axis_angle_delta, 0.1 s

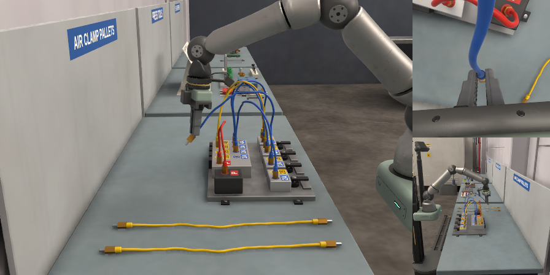R 664 -47 186, 10 4 -99, -37 93 0, 11. Base. Camera 587 1189 552, 3 -95 -30, -100 -3 -2

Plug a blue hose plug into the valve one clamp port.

position: -0.5 -5.5 0.5; rotation: -0.32 0.85 -0.43 8.9; gripper: 0.0
base: 0.0 0.0 0.0
